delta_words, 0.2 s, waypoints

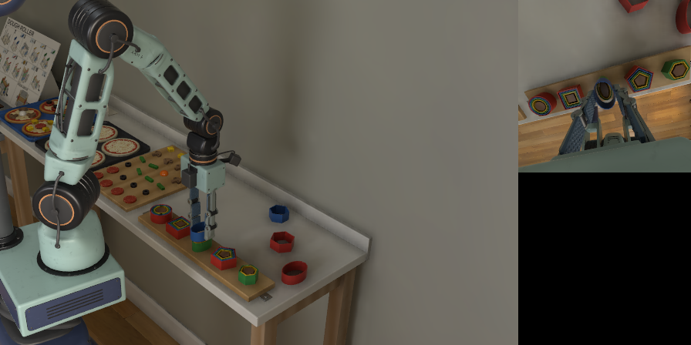R -97 890 1340, 0 100 0, 68 0 -73, 41. Base. Camera 968, 2 48 88, 100 -5 0

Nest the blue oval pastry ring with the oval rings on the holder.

R right 1 down 12 away 1 ccw 1 close 6 B500500500
